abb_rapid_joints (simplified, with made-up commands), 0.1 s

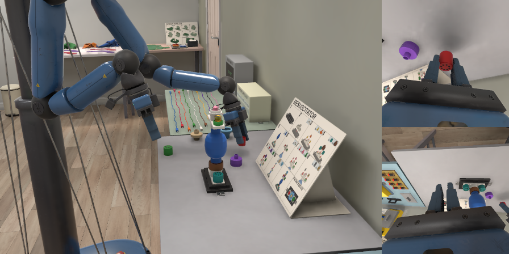R joints 15 -18 141 0 -103 -30, 356 -289 232, 33 -9 -94, -24 96 -17, 12. L joints -8 26 58 9 -66 -28, 641 101 65, 28 -18 -94, 56 83 1, 29. Torso joints 795. Base. Camera 532 -1345 623, -6 94 -33, 100 6 -3
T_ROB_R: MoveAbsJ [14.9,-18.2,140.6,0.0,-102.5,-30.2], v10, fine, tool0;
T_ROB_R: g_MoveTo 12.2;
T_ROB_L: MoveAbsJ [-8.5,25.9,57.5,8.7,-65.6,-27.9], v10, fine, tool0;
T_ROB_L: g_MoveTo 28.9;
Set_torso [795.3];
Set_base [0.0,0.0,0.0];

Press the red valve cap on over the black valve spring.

T_ROB_L: MoveAbsJ [-11.1,23.6,68.3,9.1,-74.9,-30.5], v500, fine, tool0;
T_ROB_L: g_MoveTo 0.0;
Set_base [-0.1,0.1,0.0];
